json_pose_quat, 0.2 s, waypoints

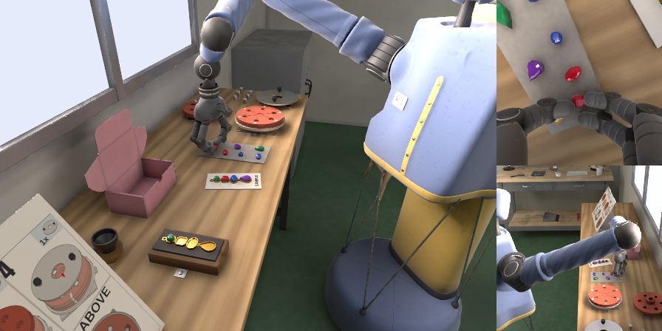R 716 -226 838, -1 0 -100, 86 50 0, 7, tips 0 -18 159, 15 15 160, -15 8 159. Base. Camera 912 733 1361, -27 -81 -52, -95 32 0
{"arm": {"position": [0.716, -0.226, 0.838], "rotation": [0.004, -0.499, -0.867, 0.000], "gripper": 0.007, "thumb": [0.000, -0.018, 0.159], "index": [0.015, 0.015, 0.160], "middle": [-0.015, 0.008, 0.159]}, "base": [0.000, 0.000, 0.000]}

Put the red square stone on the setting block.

{"arm": {"position": [0.728, -0.189, 0.890], "rotation": [-0.065, -0.439, -0.896, -0.031], "gripper": 0.000, "thumb": [0.000, -0.015, 0.157], "index": [0.015, 0.011, 0.158], "middle": [-0.015, 0.009, 0.159]}}
